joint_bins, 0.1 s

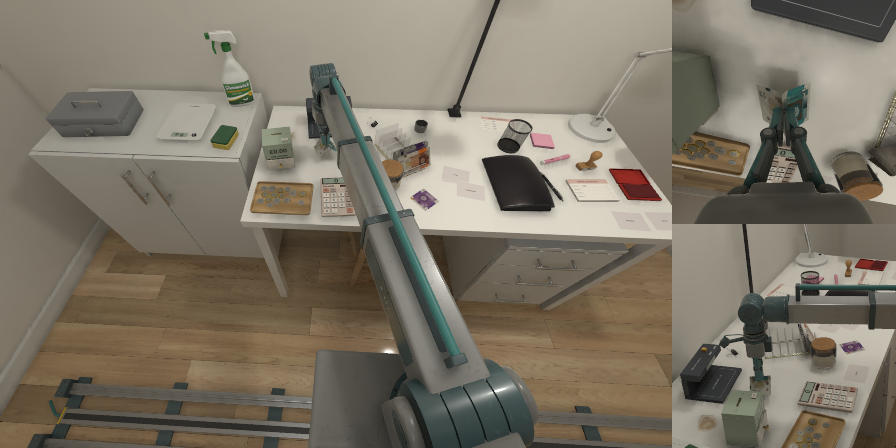R joints -17 91 200 200 0 -91 -4, 872 258 82, 0 0 -100, 37 -93 0, 1. Torso joints 537. Camera 27 174 776, 57 3 -82, 5 -100 0

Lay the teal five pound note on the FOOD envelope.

129 129 119 119 128 127 132 18 128
